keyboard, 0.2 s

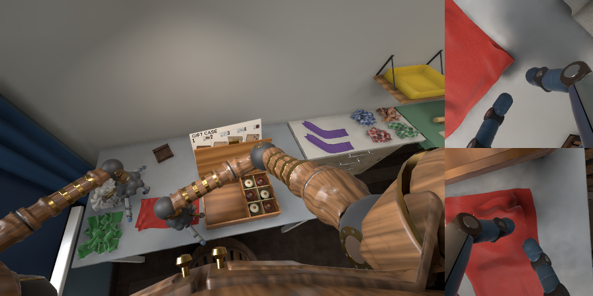R -178 938 204, 10 99 9, -76 14 -64, 22, tips 0 -21 179, 146 0 157, 0 21 179, -146 0 158. L -455 934 337, 0 100 0, -100 0 0, 33, tips 0 26 179, 146 0 157, 0 -26 179, -146 0 157. Base. Camera 1010, 0 83 56, 100 0 0

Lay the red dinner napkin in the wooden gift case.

R> a11 r14 s4 k3 q1 j4 L> d14 r13 w9 e8
